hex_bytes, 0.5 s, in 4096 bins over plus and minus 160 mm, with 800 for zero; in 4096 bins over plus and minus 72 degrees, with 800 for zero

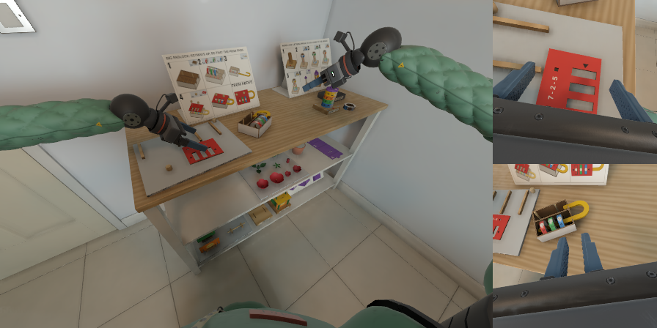R 226 208 629, -61 63 49, 62 0 78, 20. L -176 341 491, 62 68 39, 51 3 -86, 110. Base. Camera 409, 0 69 73, 100 0 0

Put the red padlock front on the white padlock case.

800800800800800800D0C6F883595D8317FB829000800800800
